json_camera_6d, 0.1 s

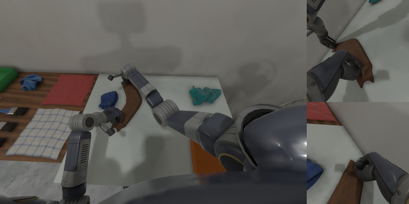R -191 -138 819, -1 53 85, -42 -77 48, 0, tips 17 51 119, 25 57 125, 4 54 123, -13 51 122, -28 52 110. L -200 111 658, 1 53 85, -49 74 -46, 0, tips 15 -45 121, 21 -57 125, 4 -55 125, -13 -50 122, -28 -53 109. Base. Head -17 57. Camera 1432, 0 -54 -84
{"right": {"position": [-0.191, -0.138, 0.819], "rotation": [-0.908, 0.349, -0.231, -0.418, -0.772, 0.479], "gripper": 0.000, "thumb": [0.017, 0.051, 0.119], "index": [0.025, 0.057, 0.125], "middle": [0.004, 0.054, 0.123], "ring": [-0.013, 0.051, 0.122], "little": [-0.028, 0.052, 0.110]}, "left": {"position": [-0.200, 0.111, 0.658], "rotation": [0.873, 0.409, -0.266, -0.488, 0.740, -0.463], "gripper": 0.000, "thumb": [0.015, -0.045, 0.121], "index": [0.021, -0.057, 0.125], "middle": [0.004, -0.055, 0.125], "ring": [-0.013, -0.050, 0.122], "little": [-0.028, -0.053, 0.109]}, "base": [0.000, 0.000, 0.000], "head": [-0.298, 0.994]}

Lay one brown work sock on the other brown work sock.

{"right": {"position": [-0.191, -0.137, 0.821], "rotation": [-0.908, 0.348, -0.231, -0.418, -0.772, 0.479], "gripper": 0.000, "thumb": [0.019, 0.068, 0.110], "index": [0.020, 0.039, 0.118], "middle": [0.005, 0.048, 0.121], "ring": [-0.013, 0.051, 0.122], "little": [-0.028, 0.052, 0.110]}, "left": {"position": [-0.199, 0.112, 0.660], "rotation": [0.873, 0.409, -0.265, -0.487, 0.740, -0.463], "gripper": 0.000, "thumb": [0.019, -0.069, 0.109], "index": [0.020, -0.039, 0.117], "middle": [0.004, -0.048, 0.121], "ring": [-0.013, -0.050, 0.122], "little": [-0.028, -0.054, 0.109]}, "base": [0.000, 0.000, 0.000], "head": [-0.297, 0.994]}
